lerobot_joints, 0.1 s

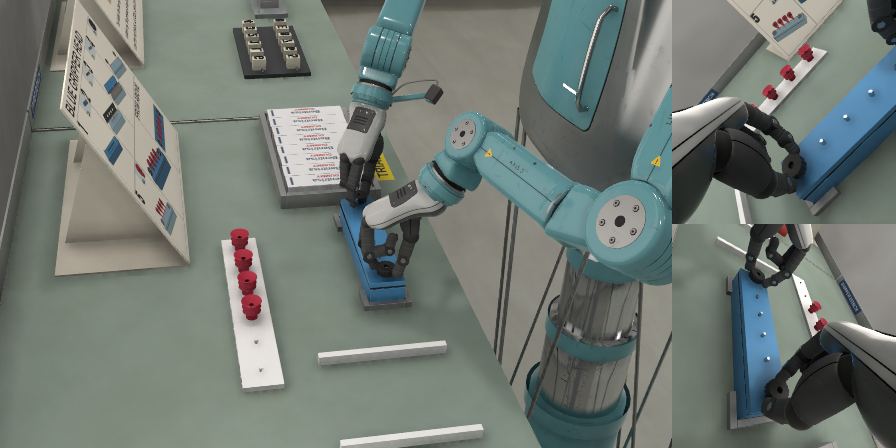R joints 41 48 -82 107 37 -36 19, 365 -133 59, 0 0 -100, 62 79 0, 11, tips 16 29 124, 16 65 125, 6 45 62. L joints 30 26 -76 107 -2 -77 73, 364 58 59, 0 0 -100, -99 10 0, 5, tips 5 -34 125, 26 -63 126, 7 -45 69. Torso joints 478. Base. Camera 645 1084 805, -17 -82 -54, -98 18 3
{"right_j1.pos": 41.5, "right_j2.pos": 48.0, "right_j3.pos": -82.2, "right_j4.pos": 106.6, "right_j5.pos": 36.8, "right_j6.pos": -36.1, "right_j7.pos": 18.5, "right_grip.pos": 11, "right_thumb_x.pos": 15.6, "right_thumb_y.pos": 29.2, "right_thumb_z.pos": 124.0, "right_index_x.pos": 15.8, "right_index_y.pos": 65.1, "right_index_z.pos": 125.0, "right_middle_x.pos": 6.4, "right_middle_y.pos": 44.6, "right_middle_z.pos": 62.3, "left_j1.pos": 30.2, "left_j2.pos": 25.8, "left_j3.pos": -76.3, "left_j4.pos": 107.1, "left_j5.pos": -1.8, "left_j6.pos": -76.8, "left_j7.pos": 73.1, "left_grip.pos": 5, "left_thumb_x.pos": 4.6, "left_thumb_y.pos": -33.8, "left_thumb_z.pos": 124.6, "left_index_x.pos": 25.8, "left_index_y.pos": -63.3, "left_index_z.pos": 125.6, "left_middle_x.pos": 6.8, "left_middle_y.pos": -44.6, "left_middle_z.pos": 69.1, "t1.pos": 477.6, "forward.pos": 0.0, "left.pos": 0.0, "turn_left.pos": 0.0}

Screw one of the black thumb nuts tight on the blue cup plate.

{"right_j1.pos": 41.4, "right_j2.pos": 47.9, "right_j3.pos": -82.2, "right_j4.pos": 106.5, "right_j5.pos": 36.8, "right_j6.pos": -36.0, "right_j7.pos": 18.4, "right_grip.pos": 0, "right_thumb_x.pos": 16.0, "right_thumb_y.pos": 40.2, "right_thumb_z.pos": 121.1, "right_index_x.pos": 17.3, "right_index_y.pos": 52.2, "right_index_z.pos": 120.9, "right_middle_x.pos": 6.4, "right_middle_y.pos": 44.7, "right_middle_z.pos": 62.3, "left_j1.pos": 30.2, "left_j2.pos": 25.8, "left_j3.pos": -76.3, "left_j4.pos": 106.9, "left_j5.pos": -1.8, "left_j6.pos": -76.6, "left_j7.pos": 73.1, "left_grip.pos": 0, "left_thumb_x.pos": 1.6, "left_thumb_y.pos": -36.8, "left_thumb_z.pos": 123.6, "left_index_x.pos": 28.8, "left_index_y.pos": -60.3, "left_index_z.pos": 124.5, "left_middle_x.pos": 6.8, "left_middle_y.pos": -44.8, "left_middle_z.pos": 68.5, "t1.pos": 477.5, "forward.pos": 0.0, "left.pos": 0.0, "turn_left.pos": 0.0}
